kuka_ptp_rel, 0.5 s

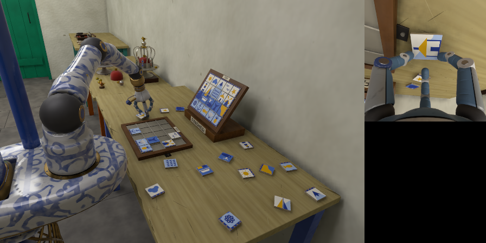R joints -68 66 -26 64 22 42 -36, 460 512 34, 24 9 -97, 14 98 12, 45, tips 0 -35 146, 29 20 146, -19 11 143. Torso joints 584. Base. Camera 91 -673 626, 40 79 -47, 90 -43 4

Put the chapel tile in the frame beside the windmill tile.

PTP_REL {A1 15.28, A2 -18.96, A3 15.71, A4 29.99, A5 -1.58, A6 -19.64, A7 -40.28}
GRIP(31.0)
SET_index({index_x 1.1, index_y -2.1, index_z -0.5})
